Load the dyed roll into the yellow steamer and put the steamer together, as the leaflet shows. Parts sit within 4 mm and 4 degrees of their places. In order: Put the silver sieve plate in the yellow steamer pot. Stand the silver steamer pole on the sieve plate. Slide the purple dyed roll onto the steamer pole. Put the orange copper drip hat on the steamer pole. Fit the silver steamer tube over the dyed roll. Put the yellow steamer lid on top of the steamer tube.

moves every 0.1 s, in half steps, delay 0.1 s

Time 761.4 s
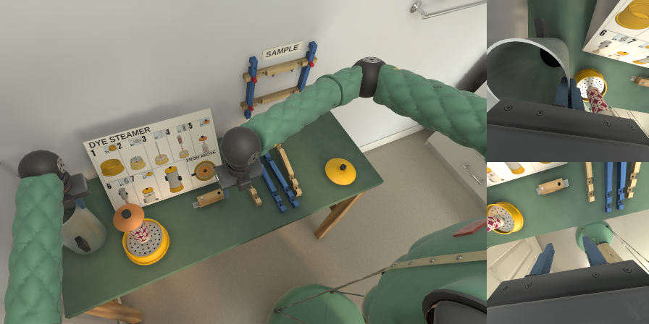C558 R510685343500600500591500541055e607646421 L396706336500600500591500540004e442648217

R548514525e546516515 L506440501500502500500
R577526544 L511402500499504502500
R599534553 L519374497499506502500e485462509
R611540560 L526358496501508503500e483456508
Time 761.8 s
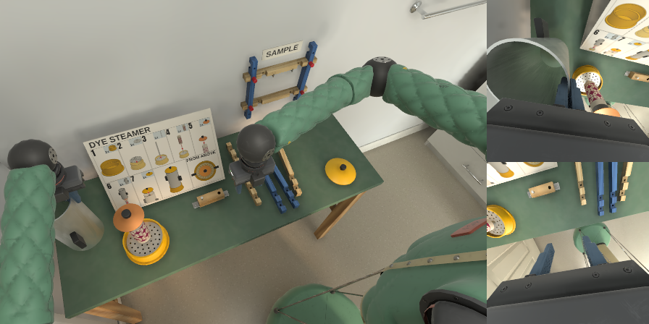C558 R523691351500600500591500541055e624649427 L397689336501600499592499538004e440643216

R615542562 L528358495501508503500e485460511
R611544560 L530366495501508503500e487468516
R610546562 L532362496501508503500e487466521
R609544561 L541368496499508502500e488468523
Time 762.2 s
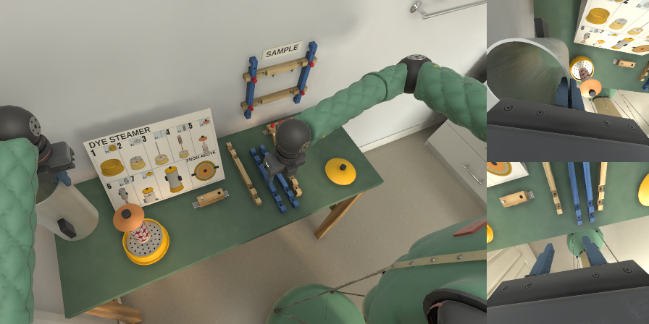C558 R547700364500600500591500541055e653650432 L404661335501600500594499533004e437634216

R614544564500500500500 L551368493499508502500e487462521
R614542564 L569376492501508503500e485446509
R613542561 L585390488501508503500e488446503
R613544561 L606414486501508503500e489436489
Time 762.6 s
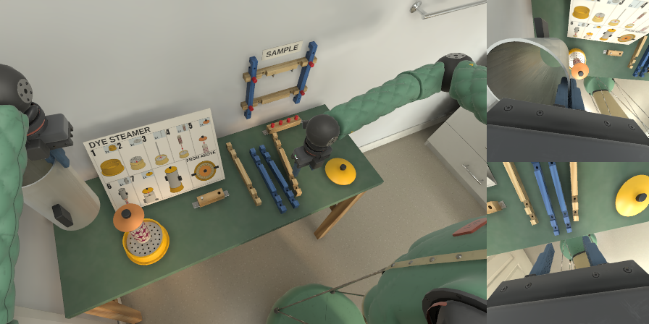C558 R570710378499600500591501541055e685646432 L417636333501600500596499528004e434623215

R613544561 L619440486501508503500e491424481
R610542562 L620466484499508502500e494440484
R612544565 L614484483499506502500e497472497
R609548561 L585502490499504502500
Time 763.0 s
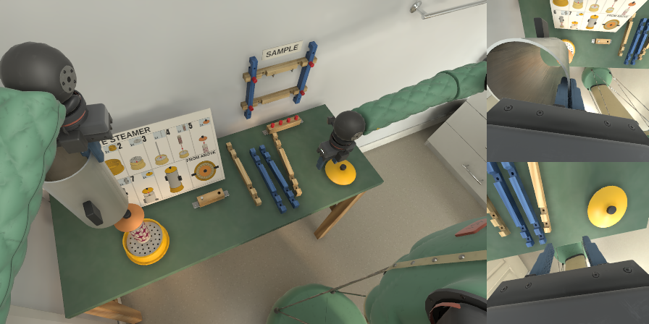C558 R594720391499600500591501541055e713639426 L442629330501600500597499523004e433611209

R606554562 L554512495499504502500
R598562555 L528514497
R583562546 L512508498
R557556531 L503502497
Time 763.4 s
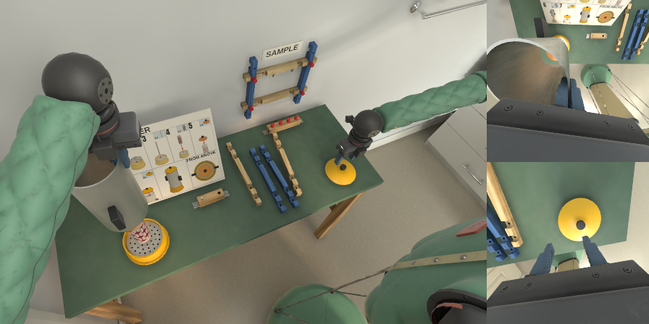C558 R615733403500600500591500541055e732632418 L449632329501600500598499521004e434612209

R532544516
R513526505
R504514500
hold
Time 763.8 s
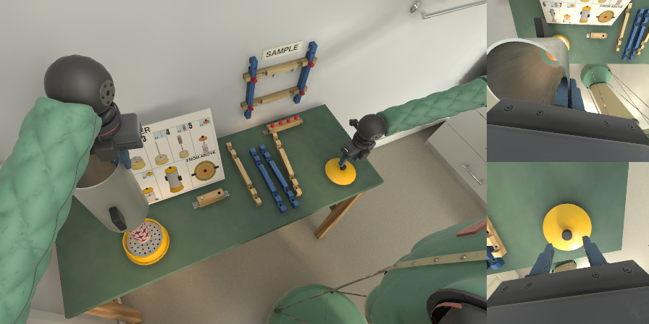C558 R619740405500600500591500541055e734633416 L449632329501600500598499521004e434612209

hold
L503492497498500504500
R503498499
L503494499
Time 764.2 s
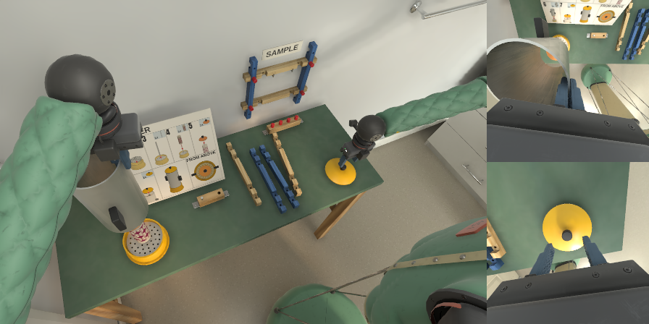C558 R619740405500600500591500541055e734633416 L449632329500600499598500521004e434612209

hold
hold
R501498498 L499494497
R499498497 L500496496
hold
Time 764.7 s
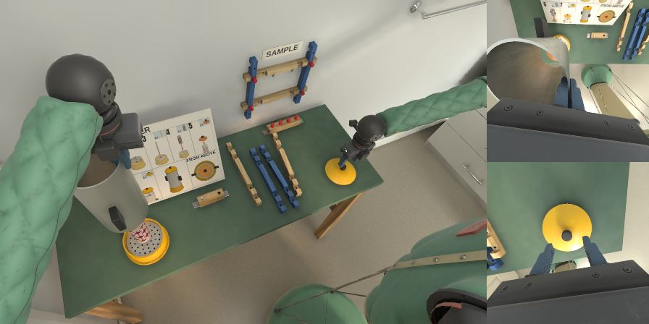C558 R619740405500600500591500541055e734633417 L449632329500600499598500521004e434612209

hold
hold
L500514500501500503500
L499540502
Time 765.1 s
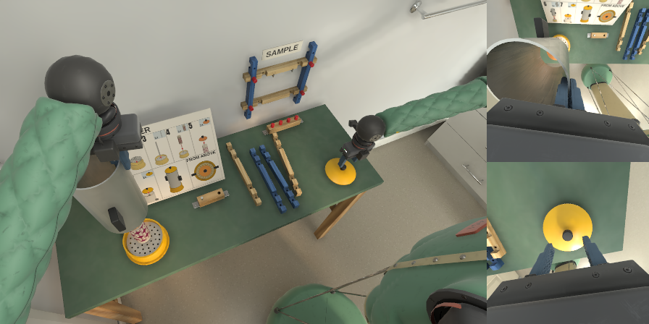C558 R619740405500600500591500541055e734633417 L449634329500600500598500521004e434612208

L500568500
L501588498
L501596498
L503600497
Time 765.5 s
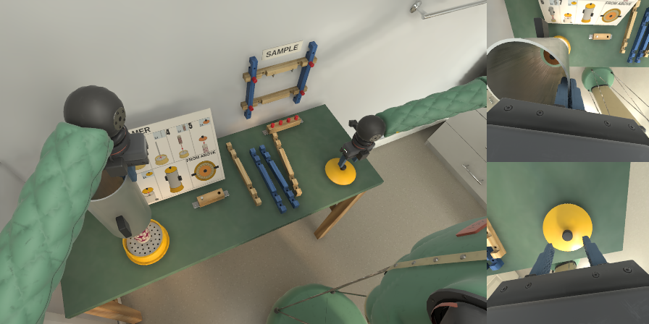C558 R619740405500600500591500541055e734633417 L448655330500600500598500521004e435618205

L503600497e504526502
L503602497
L501596498
L501592498
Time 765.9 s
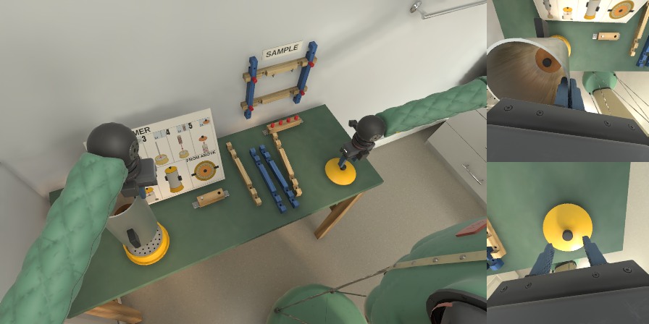C558 R619740405500600500591500541055e734633417 L448678330500600500598500521004e437623203

L501566498
L503542497
R503498499 L503522499
L503508499
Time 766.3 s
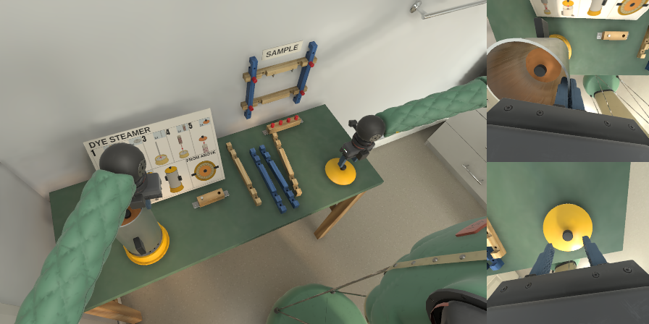C558 R618740405500600500591500541055e734633417 L449687329500600500598500521004e438627203

hold
hold
L501494498
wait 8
R502522501 L502502496
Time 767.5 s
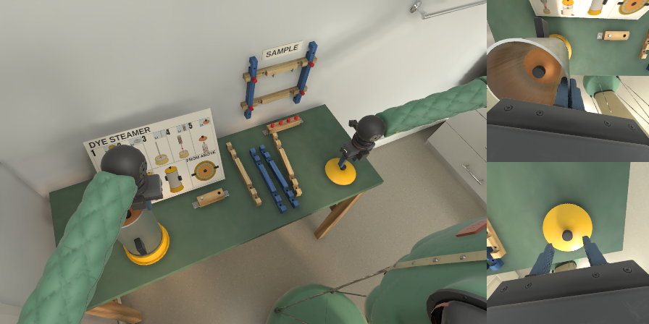C558 R619740405500600500591500541055e734633417 L449687329500600500598500521004e438628203

R502544501 L500510496
R501550498 L499512497
R500544500 L501512498
R501530498e480514507 L503518499
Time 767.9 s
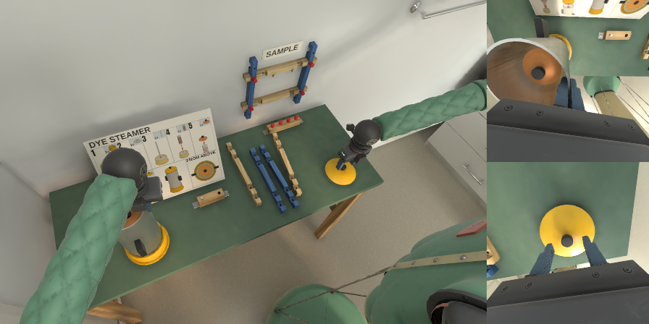C558 R618750405500600500591500541055e731638417 L448691329500600500598500521004e438629203

R501514498500500500460 L503520497
R501504498500500500460 L503514497
R503500499500500500460 L501508498
R503498499500500500465
